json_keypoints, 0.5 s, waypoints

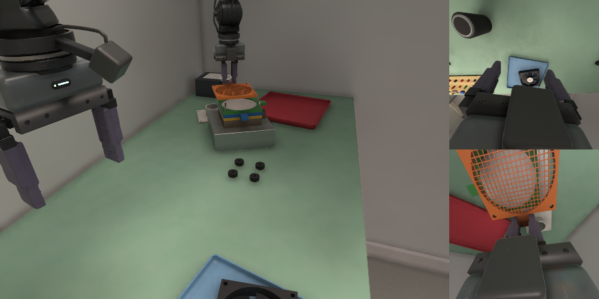R 453 -281 174, 0 1 -100, 75 67 1, 21. L 251 389 268, 0 0 -100, 0 -100 0, 94. Base. Camera -49 531 453, 47 -73 -50, -84 -54 -2
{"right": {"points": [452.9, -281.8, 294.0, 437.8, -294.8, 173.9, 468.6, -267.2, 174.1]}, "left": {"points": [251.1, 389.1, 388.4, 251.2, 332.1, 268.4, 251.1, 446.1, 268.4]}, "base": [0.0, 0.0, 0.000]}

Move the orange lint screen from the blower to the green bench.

{"right": {"points": [510.0, -160.0, 281.8, 502.8, -166.4, 161.8, 517.4, -152.7, 161.8]}, "left": {"points": [251.3, 389.7, 388.8, 251.3, 332.8, 268.7, 251.3, 446.8, 268.8]}}
